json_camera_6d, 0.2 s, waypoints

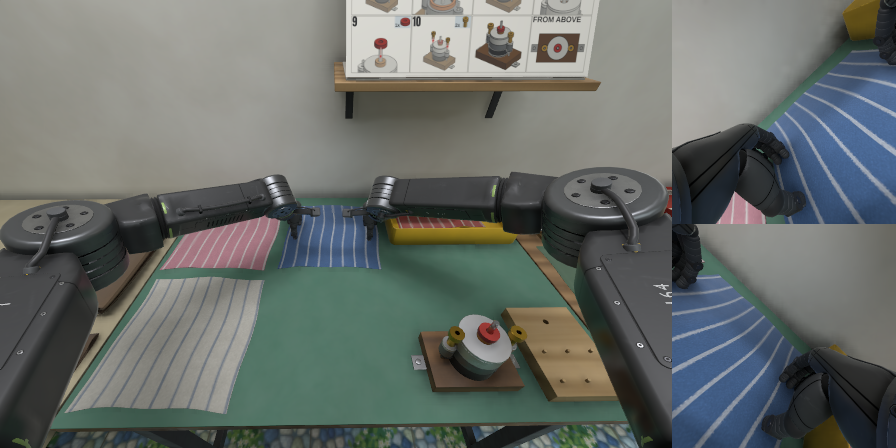R 88 15 691, 0 75 66, -1 -66 75, 44, tips 12 11 105, 17 68 105, 3 68 106, -10 68 102, -23 70 92. L -109 13 694, 0 75 66, 1 66 -75, 43, tips 12 -12 104, 18 -67 105, 3 -68 105, -11 -68 102, -23 -69 92. Base. Head 0 40. Camera 473, 0 -76 -65
{"right": {"position": [0.088, 0.015, 0.691], "rotation": [-1.000, 0.005, -0.003, -0.006, -0.661, 0.750], "gripper": 0.044, "thumb": [0.012, 0.011, 0.105], "index": [0.017, 0.068, 0.105], "middle": [0.003, 0.068, 0.106], "ring": [-0.010, 0.068, 0.102], "little": [-0.023, 0.070, 0.092]}, "left": {"position": [-0.109, 0.013, 0.694], "rotation": [1.000, -0.002, 0.007, 0.007, 0.662, -0.749], "gripper": 0.043, "thumb": [0.012, -0.012, 0.104], "index": [0.018, -0.067, 0.105], "middle": [0.003, -0.068, 0.105], "ring": [-0.011, -0.068, 0.102], "little": [-0.023, -0.069, 0.092]}, "base": [0.000, 0.000, 0.000], "head": [0.000, 0.699]}

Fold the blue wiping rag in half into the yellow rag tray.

{"right": {"position": [0.088, 0.019, 0.694], "rotation": [-1.000, 0.005, -0.003, -0.005, -0.661, 0.750], "gripper": 0.044, "thumb": [0.013, 0.011, 0.105], "index": [0.017, 0.068, 0.105], "middle": [0.003, 0.068, 0.106], "ring": [-0.010, 0.068, 0.102], "little": [-0.023, 0.069, 0.091]}, "left": {"position": [-0.109, 0.016, 0.697], "rotation": [1.000, -0.003, 0.007, 0.007, 0.662, -0.749], "gripper": 0.043, "thumb": [0.012, -0.011, 0.104], "index": [0.018, -0.067, 0.105], "middle": [0.003, -0.068, 0.105], "ring": [-0.011, -0.068, 0.102], "little": [-0.023, -0.070, 0.092]}, "base": [0.000, 0.000, 0.000], "head": [-0.002, 0.699]}
